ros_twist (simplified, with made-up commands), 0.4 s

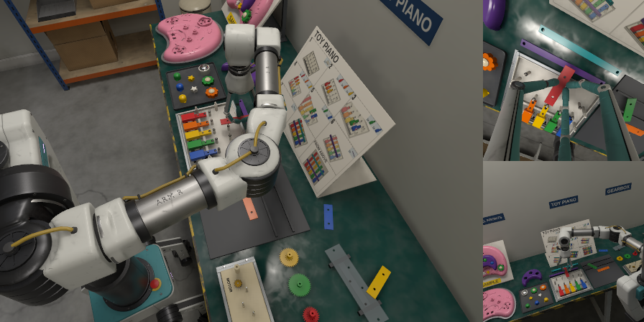R 575 157 62, -2 6 -100, -24 -97 -5, 13, tips 0 -17 199, 7 9 198, -5 9 197. Base. Camera 304 -490 812, 22 54 -82, 90 -44 -5

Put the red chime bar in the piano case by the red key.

twist: {linear: {x: -0.048, y: 0.145, z: -0.003}, angular: {x: 0.00, y: -0.07, z: 0.09}}
gripper: {position: 0.000}
thumb: {thumb_x: 0.000, thumb_y: 0.000, thumb_z: 0.000}
index: {index_x: 0.000, index_y: 0.000, index_z: 0.000}
middle: {middle_x: 0.000, middle_y: 0.000, middle_z: 0.000}
cmd_vel: {linear: {x: 0.000, y: 0.000}, angular: {z: 0.000}}
